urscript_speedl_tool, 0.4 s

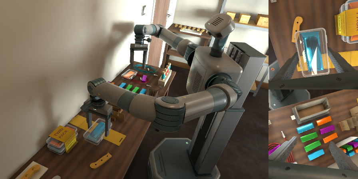R 81 628 1231, 3 94 -33, -78 -19 -59, 104. L -120 716 680, 0 100 -1, -92 0 40, 89. Camera 833, 5 56 83, 100 -8 0

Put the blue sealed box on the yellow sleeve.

speedl(in_tool([-0.138, -0.080, -0.015, -0.20, 0.12, 0.66]), a=5) # right
rq_move(48) # right
speedl(in_tool([-0.173, -0.073, 0.070, 0.01, 0.00, 0.08]), a=5) # left
rq_move(84) # left
